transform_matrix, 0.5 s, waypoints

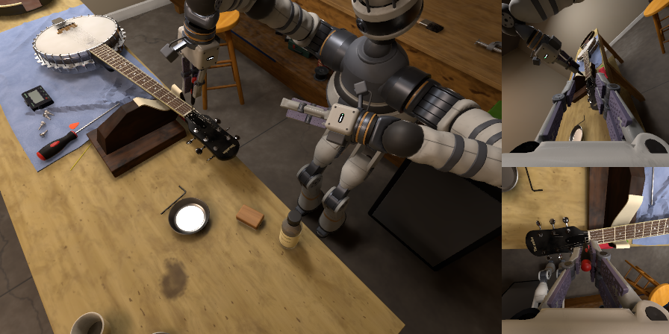R 520 -190 194, 14 -19 -97, 3 -98 20, 13. L 399 30 216, 28 -95 -17, -66 -6 -75, 35. Camera 780 350 670, -37 -45 -81, -77 63 0
right matrix: 0.990 0.027 0.141 0.520 0.054 -0.979 -0.195 -0.190 0.133 0.200 -0.971 0.194; gripper: 0.013
left matrix: -0.699 -0.660 0.277 0.399 -0.320 -0.059 -0.946 0.030 0.640 -0.749 -0.170 0.216; gripper: 0.035

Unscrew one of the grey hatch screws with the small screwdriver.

right matrix: 0.810 -0.569 0.141 0.520 -0.542 -0.819 -0.190 -0.190 0.223 0.078 -0.972 0.198; gripper: 0.000
left matrix: -0.698 -0.660 0.277 0.399 -0.321 -0.058 -0.945 0.031 0.641 -0.749 -0.171 0.216
